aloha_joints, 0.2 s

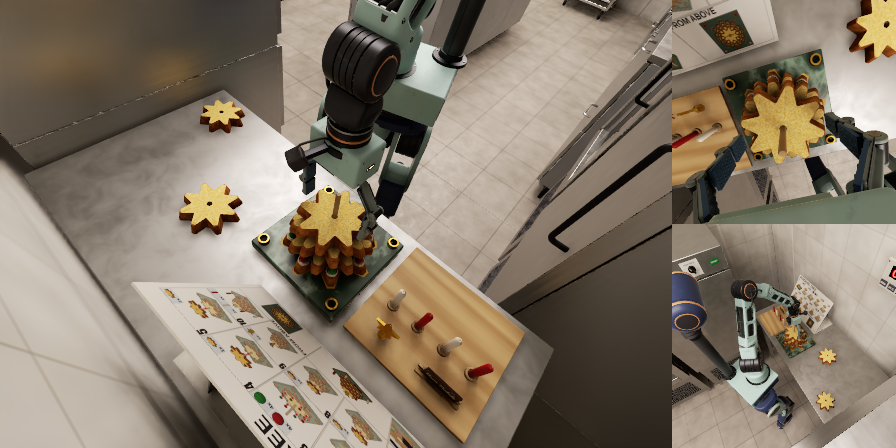R joints -42 29 -41 119 29 42 2, 443 58 138, 0 0 -100, -34 -94 0, 127. Torso joints 432. Base. Camera 781 153 608, -55 -14 -82, -40 91 11
[-0.741, 0.515, -0.722, 2.070, 0.513, 0.735, 0.033, 0.92, 0.432, 0.000, 0.000, 0.000]

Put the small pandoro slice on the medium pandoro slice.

[-0.705, 0.495, -0.745, 2.036, 0.478, 0.784, 0.014, 0.88, 0.432, 0.000, 0.000, 0.000]
